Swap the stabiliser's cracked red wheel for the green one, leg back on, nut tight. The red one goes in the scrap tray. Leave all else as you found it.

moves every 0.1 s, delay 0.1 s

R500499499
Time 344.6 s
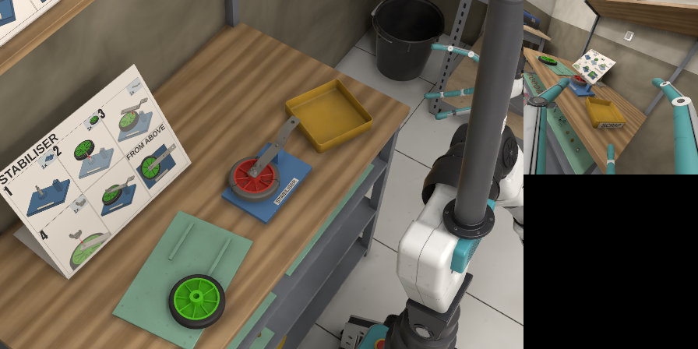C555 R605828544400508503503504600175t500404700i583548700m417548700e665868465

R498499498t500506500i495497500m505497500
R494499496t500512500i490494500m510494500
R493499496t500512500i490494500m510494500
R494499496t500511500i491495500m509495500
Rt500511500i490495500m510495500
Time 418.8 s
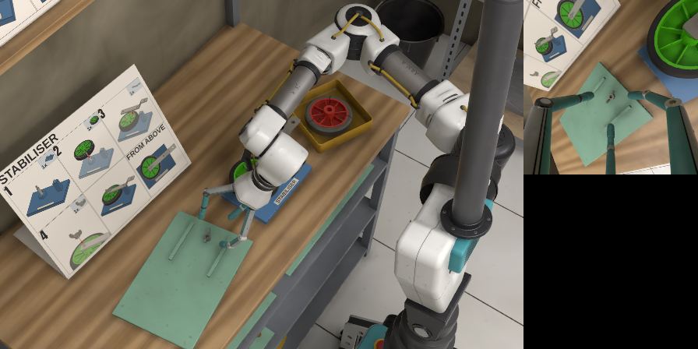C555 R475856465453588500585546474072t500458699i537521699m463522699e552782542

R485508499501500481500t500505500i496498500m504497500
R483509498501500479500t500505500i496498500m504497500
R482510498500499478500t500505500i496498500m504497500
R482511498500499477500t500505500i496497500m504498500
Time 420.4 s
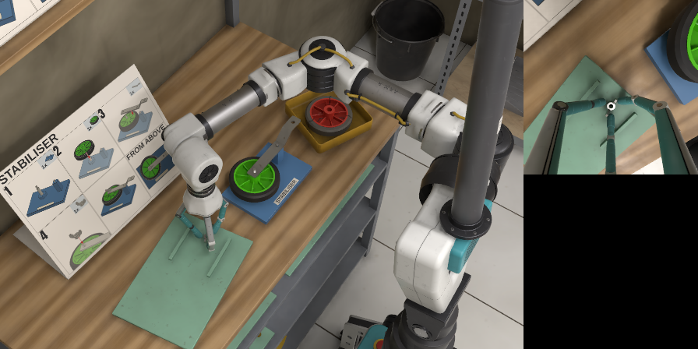C555 R468868465499600500597501474025t500484699i518510699m482510700e534788524

Rt500505500i496498500m505497500
Rt500505500i496498500m505497500
Rt500501500i496498500m505497500
Rt500499500i501500500m502499500
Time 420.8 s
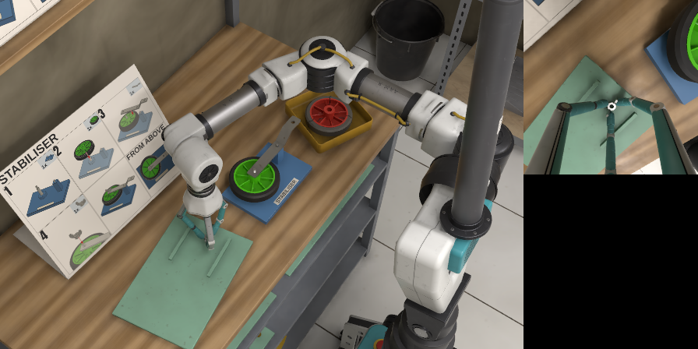C555 R468868465499600500597501474018t500488700i514509700m485509700e534788524

Rt500506498i495496498m507496497
Rt500512496i488492495m514492494
Rt500515494i483489493m517490493
Rm512491495
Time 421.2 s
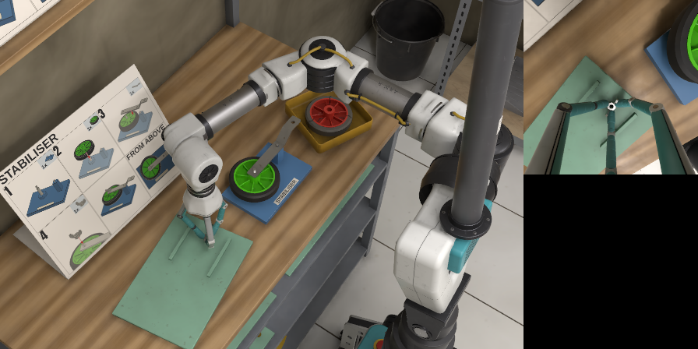C555 R468868465499600500597501474011t500490699i511508699m490507698e534789524

Rt500514495i485488494
Ri486487493
hold
hold
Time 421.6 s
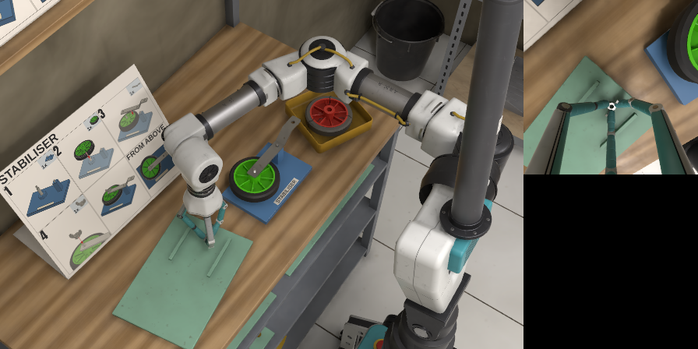C555 R468868465499600500597501474011t500490699i511509699m490506698e534789524

R500491499
R502482501
R511471512i487486493m511492496
R521465525
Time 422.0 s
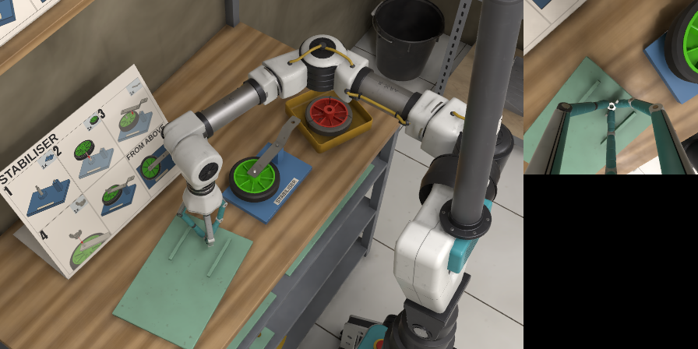C555 R468864466499600500597501474011t500490699i511508698m490506698e535787525

R532463539e534479536
R538465547e542480541
R542468552
R544471554i487485494m510492496
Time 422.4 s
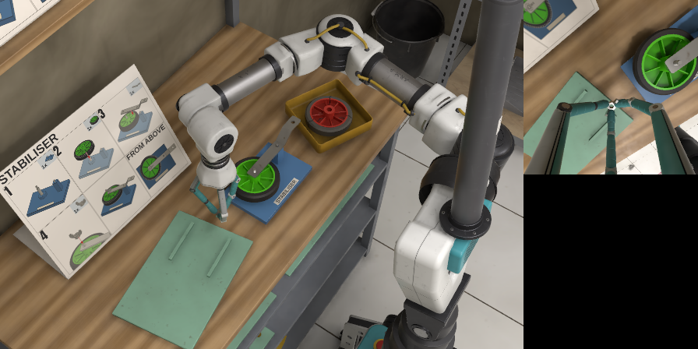C555 R479854479499600500597501474011t500490699i511508698m491506698e547780537

R544473554
R542476552
R534481542
R524486530i487486493m508492496
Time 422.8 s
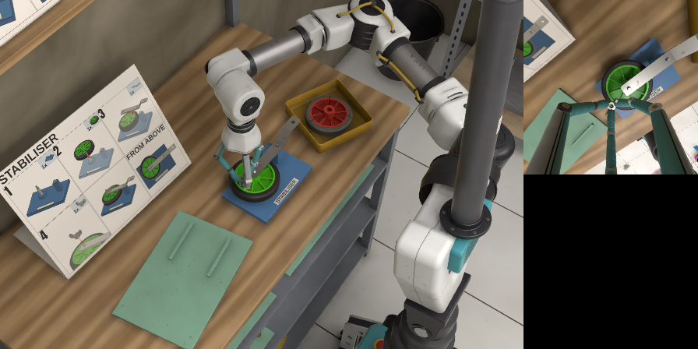C555 R492847495498600500597501474011t500490699i511507699m491506698e564778548

R515490518
R509494510
hold
R502499501501500499500
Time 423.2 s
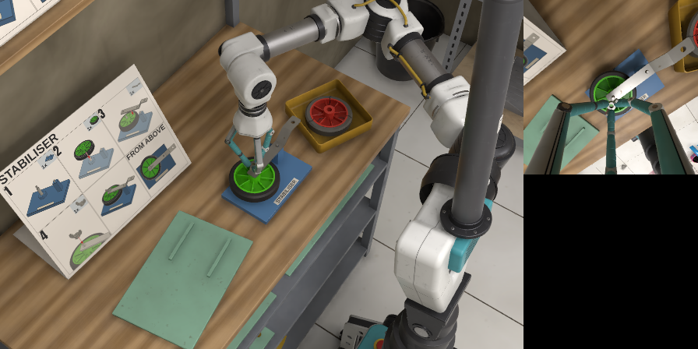C555 R496844500499600500597501474011t500489699i511507699m491506698e569777551

hold
Ri487485493m507492497
R501500498
hold
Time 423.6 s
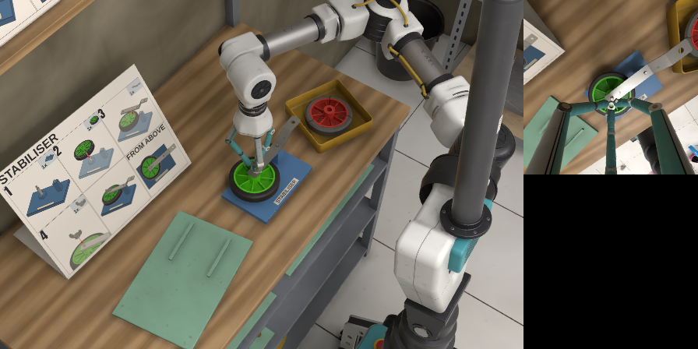C555 R496845500500600500597500474011t500489699i511507699m491506698e568777551

hold
hold
R500499499
Rt501515495m506492498
R500500499
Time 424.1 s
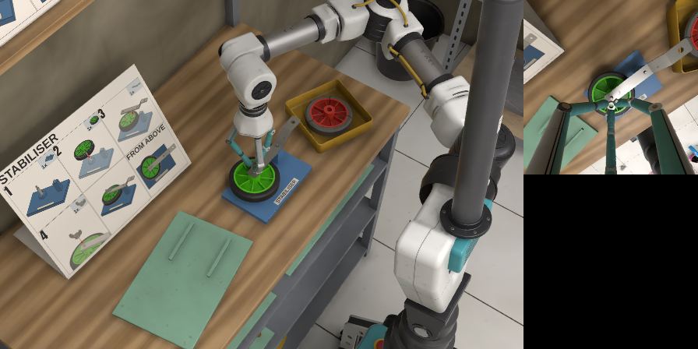C555 R496845500500600500597500474011t500489699i511507699m490506699e568777551

R500504500
R500509501499500500500
R500514502
R500515502
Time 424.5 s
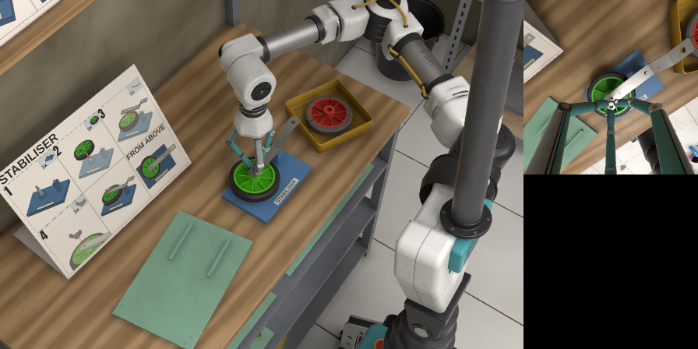C555 R496847501500600500597500474011t500489699i511507699m490506699e569778551

R500514501
R500511500500502500500
R500506499500514500500t501515494i488484493m505493497
R500503499500528500500
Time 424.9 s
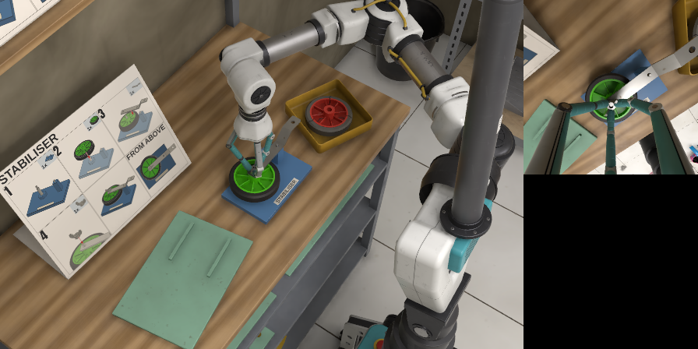C555 R496851501500600499596500473011t500489699i511507699m490506699e569780551

R500501499500540500500e503496501
R500501499500547500500
R500501500500549500500t501515495i487486493m503491498
R500501500500548500500
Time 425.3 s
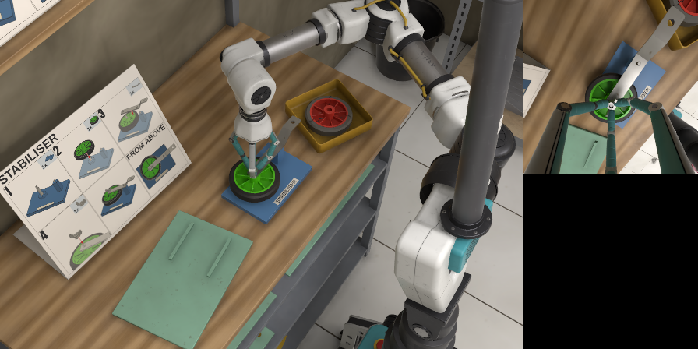C555 R496851501499600499575500434011t500489699i512506698m491506699e570779551

R500501500500536500500
Rt501516494
hold
hold
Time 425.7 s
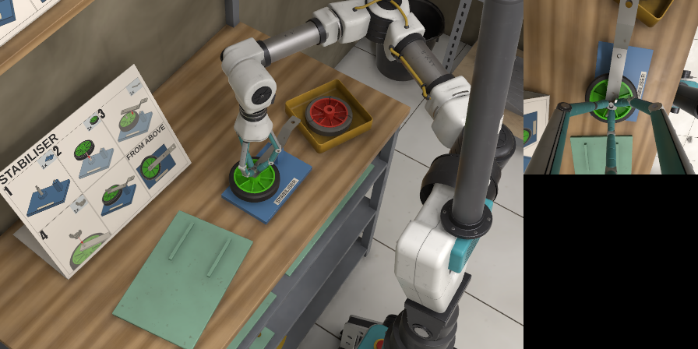C555 R496851502499600499551500414011t500489699i512506698m491506699e570779551

hold
hold
R501497498t501512496i490489495m502493498
R503494497t500504499i496496499m501498500
R504494495t500499500i501500500m499500500
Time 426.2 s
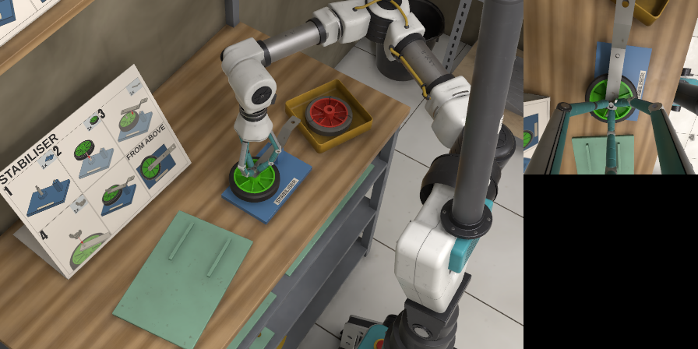C555 R496851501499600499551500414012t500488699i512506699m490506699e570779551

R505495493t500499500i501501500m499501500
R505496492t500500499i502501499m499501499
R506497492t500501499i503502500m498502500
R509498494500498499500t500498498i505503500m494503500
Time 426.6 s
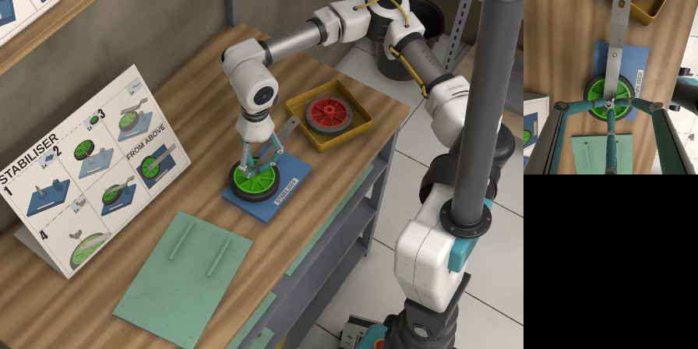C555 R497850500499600499550500414019t500481700i514507698m489507699e570778551

R515498497500495499500t500493499i510506501m489506501
R522498496500491499500t500487498i514508501m486508501
R525498493500489500500t500487499i510506501m489506501
R522499485500487500500t500492500
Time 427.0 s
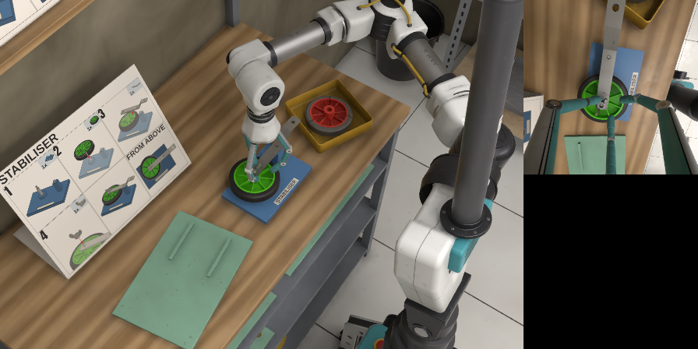C555 R502850499500600499556500417050t500467699i527515699m475515700e573778553

R516499479500486500500t500500501
R504500476500486500500t500503501
R493500477500485500500t500507500
R483500484500485500500t500507500
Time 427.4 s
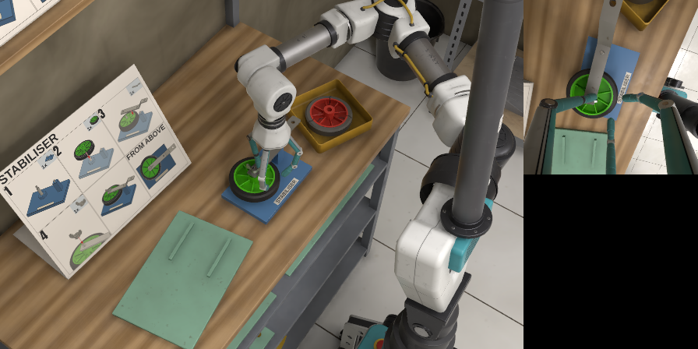C555 R505850494499600500567500426053t500465700i528516700m473516700e572778552

R477500494500485500500
R477499506500485500500t500504500
R482500518500485500500t500499500
R493500526500485500500t500496500
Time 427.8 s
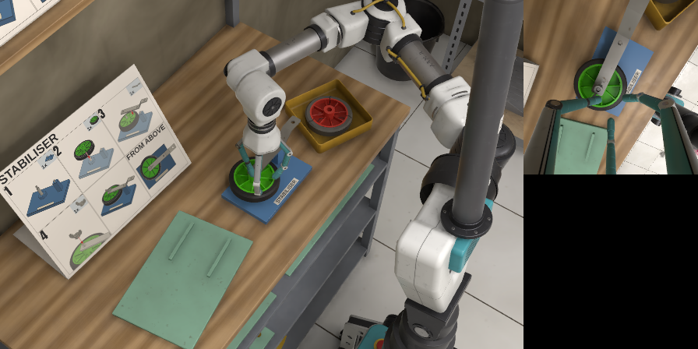C555 R499850494500600499578500438047t500474699i528516700m473516700e567779550

R505500529500486500500t500494500
R517499524500486501500t500493501
R525499516500486501500t500494501
R528499504501486500500e526499511
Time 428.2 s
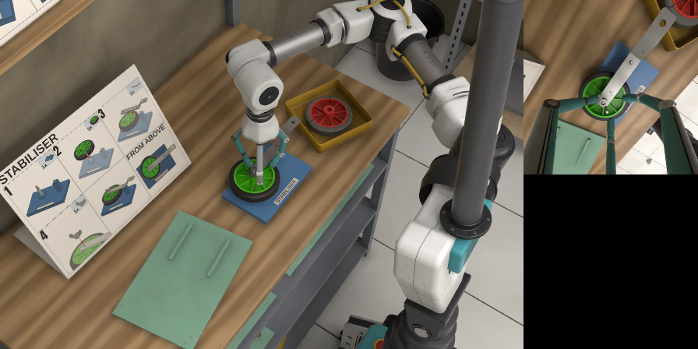C555 R500850501500600499586500449052t500467700i528516700m473516700e572780552

R527499492501486500500
R518499482501486499500t500502499
R507499477500486499500t500504499
R494499477500485499500t500506499
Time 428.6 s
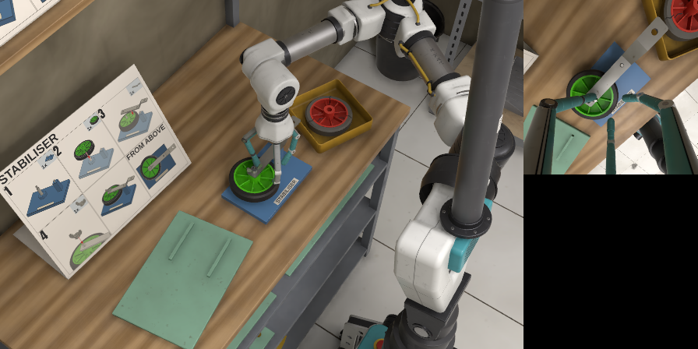C555 R508850500500600500593500463055t500462700i528516700m473516700e577779554

R483499480499484500500t500507499
R476499491500484500500
R474500503500485500500
R479499517500485500500t500497501
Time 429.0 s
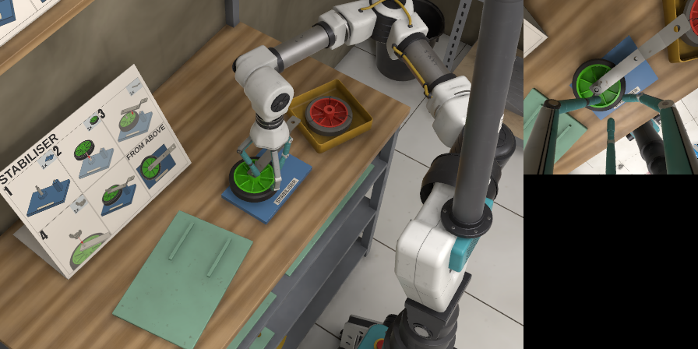C555 R503850496500600500598500479048t500473698i528516700m473516700e571780552

R488499526500486501500t500494502
R501499529500486501500
R513500527500486501500t500495501
R522500518500486500500t500496500
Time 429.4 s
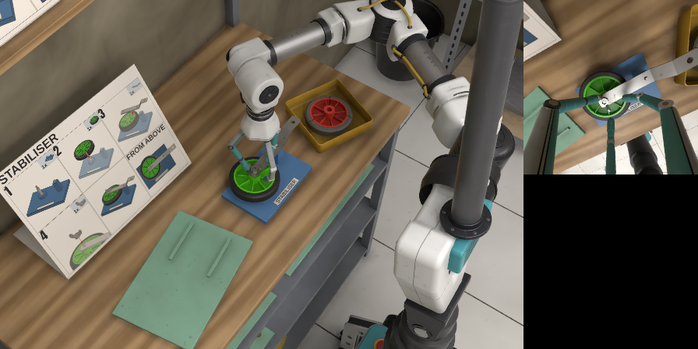C555 R500850503500600499600500494052t500466700i528516700m473516700e574781554

R527500508500486500500
R525499494500486500500t500502500
R518499484500486500500t500505499e507497502
R507499478500485499500t500507499e493497497
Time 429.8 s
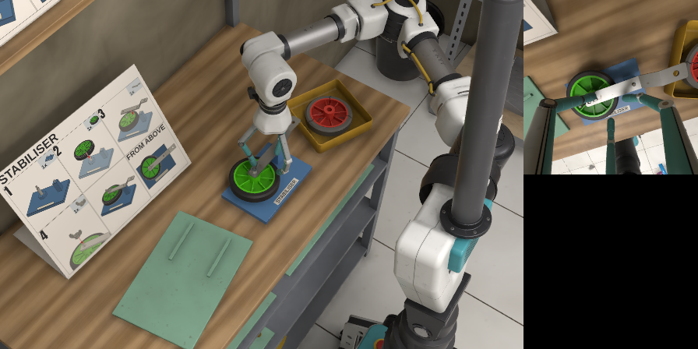C555 R507851505499600500600501508055t500462700i528516700m473516700e581781556

R496499474500485499500t500507499
R483499479501485500500
R476500488500485500500
R473499502500485500500
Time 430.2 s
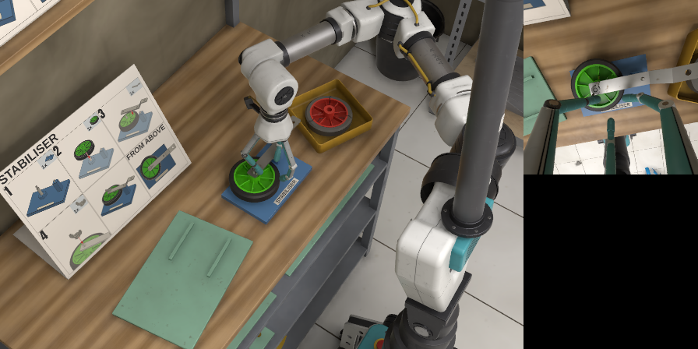C555 R506851500500600500598500522048t500472699i528516700m473516700e577780554

R475499515500485500500t500495501
R484499524500485500500t500494501
R495500529500485501500t500494501
R508500527500486501500
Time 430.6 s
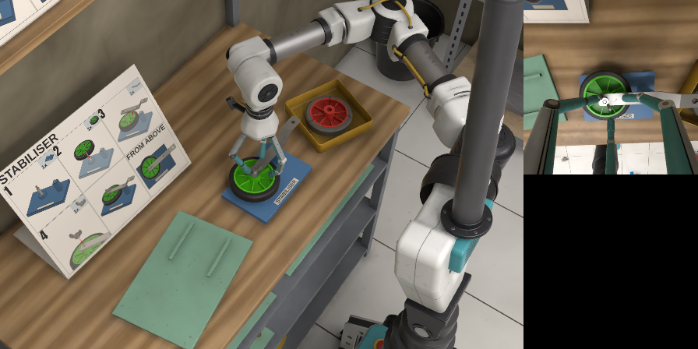C555 R499851505500600499592500539052t500466700i528516700m473516700e574781553

R518500521500486501500
R524499508501486500500
R524499496501486500500t500504499
R518499485501486500500t500506499
